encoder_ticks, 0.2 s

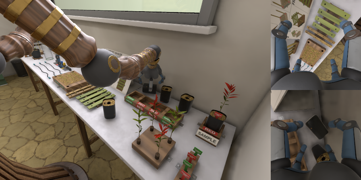R joints 26 35 -48 63 35 -63 65, 856 -171 122, 38 26 -89, 61 -79 2, 119, tips 0 -69 179, 69 0 179, 0 70 179, -70 0 179. L joints -90 40 109 135 -27 -100 32, 519 203 288, 33 -3 -95, -31 -95 -8, 195, tips 0 110 179, 110 0 179, 0 -110 179, -110 0 179. Torso joints 615. Base. Camera 157 -636 561, 64 56 -53, 67 -74 2
2347,2448,1498,2770,2446,1332,2793,119,0,-69,179,69,0,179,0,70,179,-70,0,179,1025,2507,3289,3585,1740,913,2409,195,0,110,179,110,0,179,0,-110,179,-110,0,179,615,0,0,2048

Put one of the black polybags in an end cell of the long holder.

2305,2465,1510,2689,2457,1392,2784,120,0,-69,179,70,0,179,0,70,179,-70,0,179,1026,2507,3288,3585,1740,913,2409,195,0,110,179,110,0,179,0,-110,179,-110,0,179,615,0,0,2048
